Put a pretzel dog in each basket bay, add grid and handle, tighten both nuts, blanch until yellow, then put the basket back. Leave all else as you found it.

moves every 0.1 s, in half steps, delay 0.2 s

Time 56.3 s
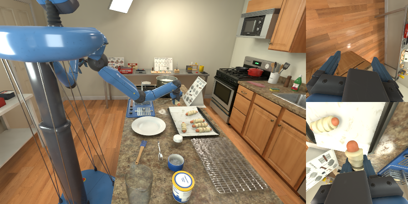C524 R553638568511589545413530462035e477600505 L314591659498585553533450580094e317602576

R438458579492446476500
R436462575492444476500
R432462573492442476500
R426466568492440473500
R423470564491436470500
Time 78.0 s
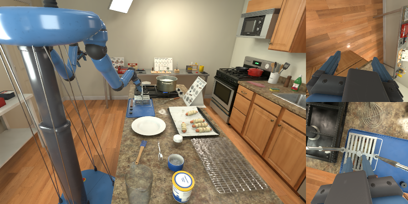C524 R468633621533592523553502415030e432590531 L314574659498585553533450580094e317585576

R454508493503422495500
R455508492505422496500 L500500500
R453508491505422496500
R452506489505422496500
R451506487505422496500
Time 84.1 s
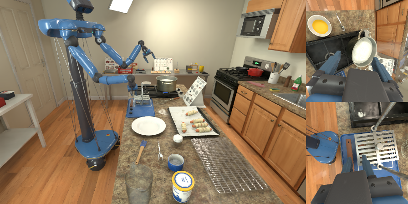C524 R454641611504588548598488513030e372593596 L497574724553585506582450472094e414585714

B501505495
hold
hold
hold
hold
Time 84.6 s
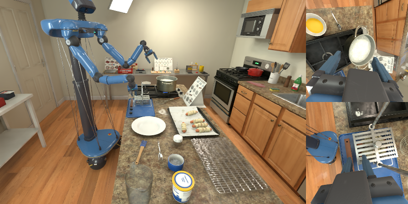C524 R455641610506588548599488509030e373593598 L502574721553585504581450469094e419585715

hold
R489504502499498504500
R477510506498496511500
R468528512500496514500
R465542513503498517500
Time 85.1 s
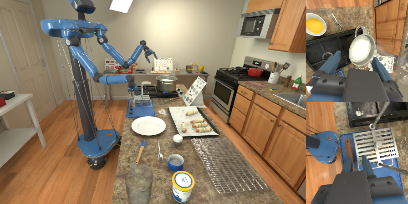C524 R453641610505588548599489510030e372593598 L502574721553585504581450469094e418585715

R476540511504500512500
R490528508504502505500
R498514503
R500504500500502500500
R500500500
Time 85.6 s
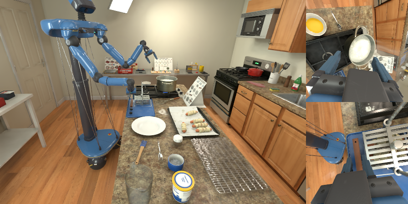C524 R447650613494587550599500511030e372594599 L502574721553585504581450469094e418585715

hold
R499502502
R497514501
R498530499
R498540499501502498500
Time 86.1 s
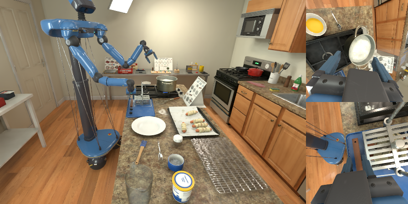C524 R447651614495587550599500510030e372594599 L502574721553585504581450469094e418585715

R498542499
R498538499
R500528500
R500514500
hold
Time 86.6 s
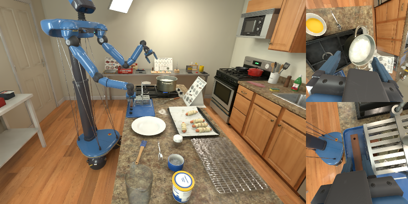C524 R446662614495586550600500510030e372593599 L502574721553585504581450469094e418585715

hold
R498500499500500500470
hold
hold
hold
hold
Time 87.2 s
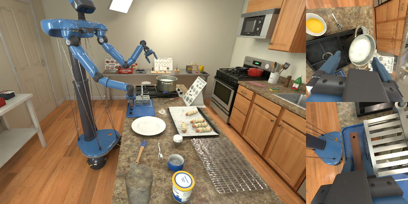C524 R446664613495586550600500510028e373593598 L502574721553585504581450469094e418585715

hold
R499496502
R499484502
R500470500498498499500
R501450496494494498500
R498432489485486497500
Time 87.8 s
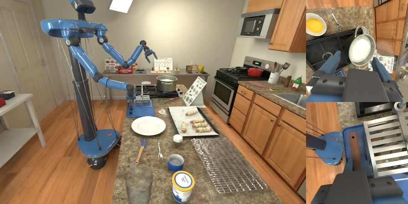C524 R446662614496586550600500510023e372594599 L502574721553585504581450469094e418585715

R498422477473474494500
R500418471467468492500
R514414483476478496500
R529414500490494501500
R545416516505508503500
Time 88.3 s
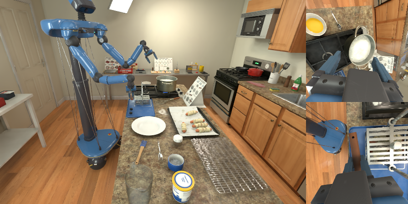C524 R446643609493594532596498527023e372594601 L502574721553585504581450469094e418585715

R553420528519518508500
R554420534527522511500
R553420536528524512500
R552422534527522511500
R550428533523518508500
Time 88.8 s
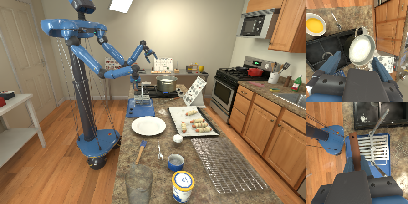C524 R458621614491591540598501519023e386583600 L502574721553585504581450469094e418585715

R544452532511508502500
R534482528499496494500
R523502520494492491500
R514510512491492492500
R505510503492494494500
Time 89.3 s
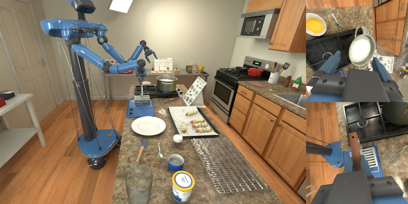C524 R471606622492584553600504509023e397569600 L502574721553585504581450469094e418585715

hold
R498500499
hold
hold
R498502499
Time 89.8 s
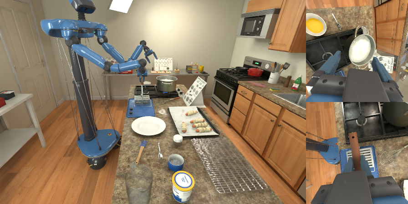C524 R473608624493587549599500513023e398568602 L502574721553585504581450469094e418585715

R499504497
R499508497
R498508499
R498510499
R498510499
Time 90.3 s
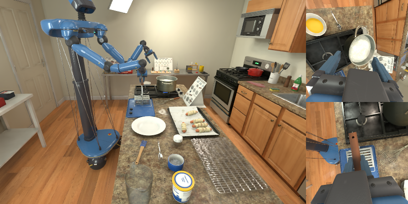C524 R473609623493587549599500513023e398569601 L502574721553585504581450469094e418585715

R500514500
R500516500497502501500
R500514500
R499516502
R499518502
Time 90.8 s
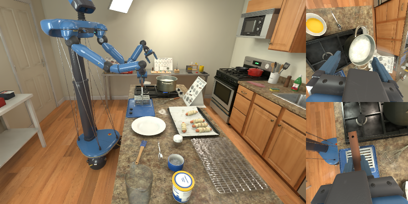C524 R473611623494587550599500513023e398569601 L501574721553584504581450469094e418585715

R500500500500500500500
R499498502499500502500
hold
hold
hold
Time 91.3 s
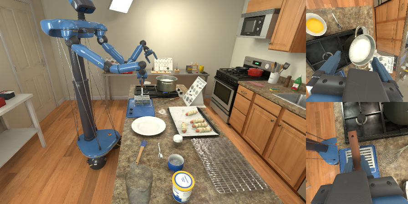C524 R473612623494587550599500513023e398569601 L501574721553585504581450469094e418585715

hold
R499500502496500499500
R501500503494500498500
R501500503493500500500
R501500503491502499500
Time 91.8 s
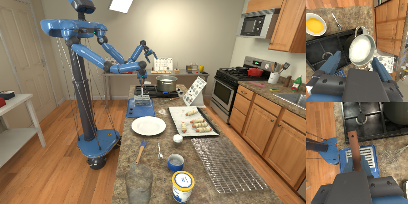C524 R473612623494587549599500513023e398569602 L502574721553585504581450469094e419585715

R502500501491502499500
R502500501489500498500
R502500501489500498500
R501498503491500499500
R502500501493500500500
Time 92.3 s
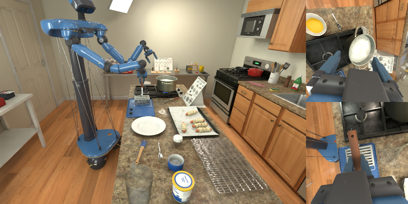C524 R473612624494590543599500512023e397570603 L502574721553585504581450469094e418585715

R502500501494500498500
hold
hold
hold
hold
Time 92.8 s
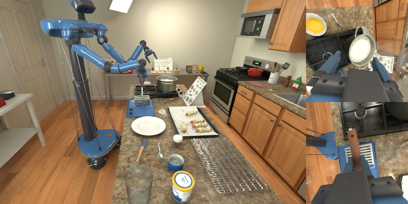C524 R473612624495592539599500512023e397570605 L501574721553585504581450469094e418585715

R500504500
R500508500
R499512502
R501516503
R501520503
R502500501500500500500
R499498504499500502500
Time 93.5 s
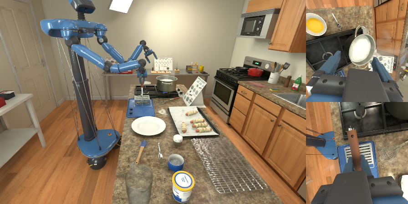C524 R473612623496592538599499512023e397570604 L501574721553584504581450469094e418585715

hold
hold
hold
hold
hold
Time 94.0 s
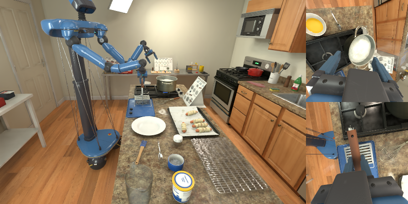C524 R474612624495592538599500512023e397570605 L502574721553585504581450469094e419585715

R500498500
R499498502497500501500
hold
R497498501496500499500
R497498501494500498500
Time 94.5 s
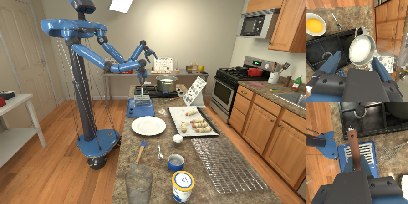C524 R473612624495593537599500512023e397570605 L502574721553585504581450469094e419585715

R497498501491500499500
R497498501491500499500
R497500501493500500500
R497500501493500500500
R498500499493500500500
